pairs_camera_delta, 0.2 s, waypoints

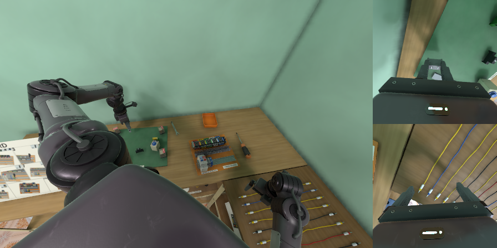R 335 341 571, 0 67 74, 73 51 -46, 110. L -389 10 834, 0 66 75, 47 66 -58, 29. Base. Head 43 48. Camera 712, 0 -67 -75

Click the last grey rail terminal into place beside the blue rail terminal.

R: position x=+0 y=+0 z=-1 rotation rx=+0.1 ry=+0.0 rz=+0.0 | L: position x=+23 y=-20 z=-37 rotation rx=+0.0 ry=+0.8 rz=+0.8 grip=-28 | base forward=+0 left=+0 turn_left=+0.0
